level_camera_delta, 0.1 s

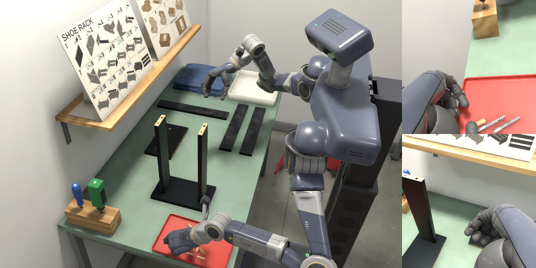R 54 722 1158, -15 87 -48, -95 1 31, 50, tips 15 14 125, 21 79 125, 4 79 126, -12 80 122, -28 82 109. L -68 1051 721, -5 94 33, 99 1 11, 11, tips 17 -28 106, 18 -65 108, 6 -44 74, -10 -40 67, -21 -39 60. Base. Camera 1093, 0 62 79, 100 0 0

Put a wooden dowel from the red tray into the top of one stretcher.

R500500500t501500500i500500500r500499500l500500500 L503511496504493499499t500501500i500502499m500500500r500500500l500500500 B500500500
